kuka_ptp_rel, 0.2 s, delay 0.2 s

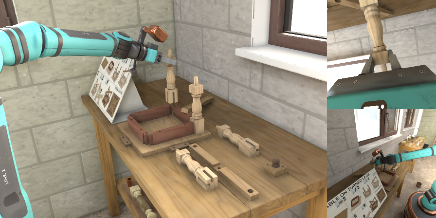R joints -45 -3 107 -66 34 75, 654 440 253, 89 18 -42, -21 98 -4, 37. Base. Camera 333 -767 570, 21 90 -39, 97 -25 -7

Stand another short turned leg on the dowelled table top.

PTP_REL {A1 0.00, A2 0.01, A3 0.14, A4 -0.21, A5 -0.05, A6 0.25}
GRIP(25.7)
